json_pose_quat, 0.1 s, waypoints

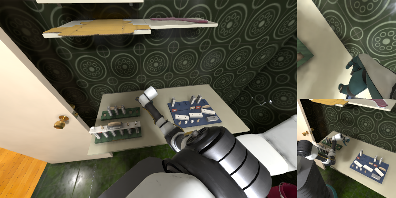R 511 -438 139, -6 -26 -96, 93 -37 4, 32, tips 15 15 124, 15 79 125, 6 43 74, -10 40 66, -22 39 60. Base. Head -38 46. Camera 55 -54 764, 55 -43 -72, -62 -79 0
{"arm": {"position": [0.511, -0.438, 0.139], "rotation": [0.090, 0.823, 0.552, -0.099], "gripper": 0.032, "thumb": [0.015, 0.015, 0.124], "index": [0.015, 0.079, 0.125], "middle": [0.006, 0.043, 0.074], "ring": [-0.010, 0.040, 0.066], "little": [-0.022, 0.039, 0.060]}, "base": [0.000, 0.000, 0.000], "head": [-0.664, 0.800]}

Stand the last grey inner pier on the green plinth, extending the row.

{"arm": {"position": [0.500, -0.460, 0.138], "rotation": [0.086, 0.820, 0.558, -0.098], "middle": [0.006, 0.043, 0.073], "little": [-0.021, 0.039, 0.060]}, "head": [-0.656, 0.800]}
